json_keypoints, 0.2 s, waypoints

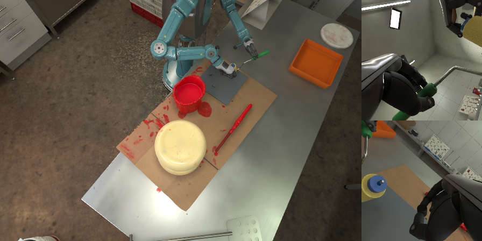R 404 -417 103, 23 3 -97, 95 -20 22, 5, tips 17 32 106, 18 60 108, 7 44 67. L 523 -235 136, 70 -66 -26, 15 50 -85, 16, tips 15 -29 124, 21 -59 125, 4 -60 125. Base. Camera 336 -1195 1160, -9 35 -93, 94 35 4
{"right": {"points": [375.9, -421.1, 220.1, 391.7, -414.5, 100.6, 415.9, -419.6, 106.2], "thumb": [17.4, 31.8, 105.8], "index": [18.1, 60.1, 107.7], "middle": [6.7, 44.1, 67.0]}, "left": {"points": [439.0, -155.5, 167.2, 526.2, -225.7, 120.4, 520.8, -243.7, 150.9], "thumb": [15.5, -28.7, 124.0], "index": [20.6, -59.3, 124.8], "middle": [3.8, -59.8, 125.1]}, "base": [0.0, 0.0, 0.000]}

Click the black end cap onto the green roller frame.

{"right": {"points": [367.8, -425.9, 229.2, 392.9, -394.2, 115.6, 414.0, -401.7, 120.5], "thumb": [17.3, 32.9, 105.0], "index": [18.3, 57.4, 106.0], "middle": [6.7, 43.7, 67.1]}, "left": {"points": [439.0, -155.5, 167.3, 525.1, -229.3, 126.8, 521.9, -239.9, 144.7], "thumb": [16.5, -50.6, 117.0], "index": [20.1, -45.4, 119.9], "middle": [4.3, -53.4, 122.4]}}
